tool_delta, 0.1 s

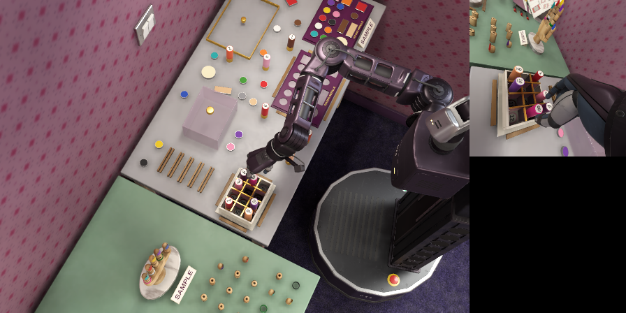R 95 1679 581, -1 100 0, -94 -1 -34, 22, tips 12 15 105, 13 64 106, 6 36 62, -8 34 55, -18 33 50. Base. Camera 1801, 1 94 35, 100 -2 0

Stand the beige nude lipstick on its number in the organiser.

R482445500501500498501t500500500i500500500m500500500r500500500l500500500 B500500500
